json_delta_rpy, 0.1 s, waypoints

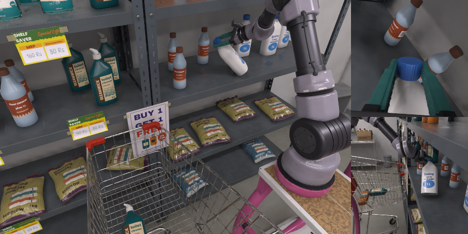R 115 -817 1215, 42 -79 -45, -63 -61 48, 37. Camera 841 208 1681, -34 -72 -61, -90 44 -2

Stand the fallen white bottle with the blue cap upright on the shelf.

{"arm": {"position": {"x": -35.4, "y": 5.6, "z": 28.0}, "rotation": {"roll": -3.8, "pitch": -11.5, "yaw": -6.0}, "grip": 0.34}}
